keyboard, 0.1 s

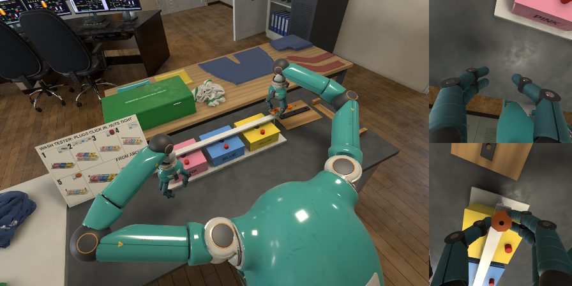R 249 698 891, 1 100 -1, 70 -1 -71, 25, tips 0 -21 145, 12 22 146, -12 20 146. L -200 689 451, 0 100 0, 81 0 59, 39, tips 0 29 146, 12 -28 147, -12 -28 147. Base. Camera 850, -6 71 70, 100 9 0

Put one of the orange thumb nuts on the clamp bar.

R> x14
